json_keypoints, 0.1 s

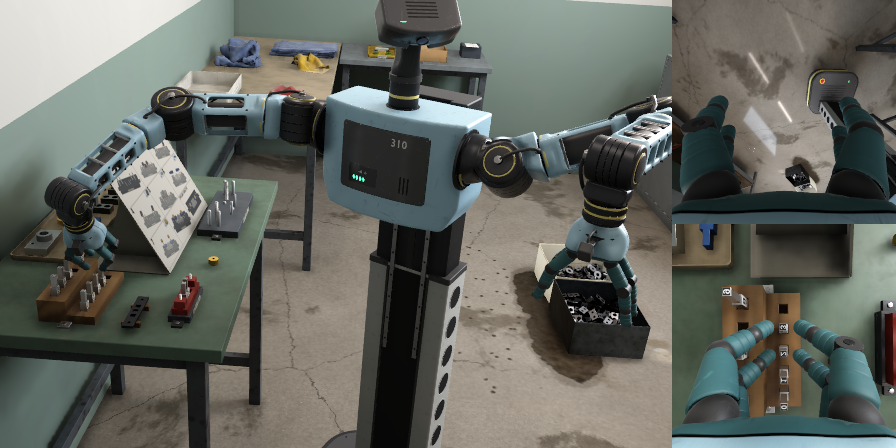R 409 -534 97, -44 -25 -87, -49 87 0, 20, tips 19 -18 131, 19 18 131, -19 18 131, -19 -18 131. L 329 472 318, 0 0 -100, 0 -100 0, 112, tips 19 66 131, 19 -66 131, -19 -66 131, -19 66 131. Base. Camera 1369 649 867, -78 -47 -41, -53 84 5
{"right": {"points": [461.2, -505.0, 201.0, 418.7, -551.7, 97.1, 399.2, -517.3, 97.1], "thumb": [18.6, -18.0, 130.6], "index": [18.6, 17.8, 130.9], "middle": [-18.6, 17.9, 130.9], "ring": [-18.6, -17.8, 131.0]}, "left": {"points": [328.8, 472.0, 438.3, 328.5, 406.1, 318.4, 328.6, 537.8, 318.3], "thumb": [18.6, 66.1, 131.0], "index": [18.6, -66.2, 131.0], "middle": [-18.6, -66.2, 131.0], "ring": [-18.6, 66.1, 131.0]}, "base": [0.0, 0.0, 0.000]}

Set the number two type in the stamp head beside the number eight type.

{"right": {"points": [461.1, -504.7, 198.2, 418.9, -551.7, 94.3, 399.1, -517.0, 94.3], "thumb": [18.6, -18.6, 130.6], "index": [18.6, 18.2, 130.5], "middle": [-18.6, 18.3, 130.8], "ring": [-18.6, -18.5, 131.2]}, "left": {"points": [329.0, 472.1, 438.1, 328.9, 406.3, 318.1, 328.9, 538.0, 318.1]}}
